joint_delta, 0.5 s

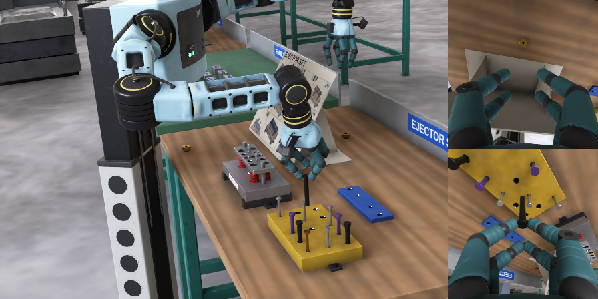R joints 42 69 -46 102 -90 80 35, 465 -298 983, 6 34 -94, -99 17 0, 10, tips 19 -14 130, 19 13 130, -19 6 128, -19 -5 128. L joints 99 70 -96 98 -82 93 -22, 460 357 1071, -7 -5 -100, 65 -76 0, 36, tips 19 26 131, 19 -26 131, -19 -26 131, -19 26 131. Torso joints 778. Base. Camera 702 -1615 1521, -29 90 -34, 96 28 -8

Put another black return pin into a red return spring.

R532460488742513583559490t500509497i500486493m500492496r500508496 L500499500499500500500499t500500501i500500500m500500500r500500500 B500500500
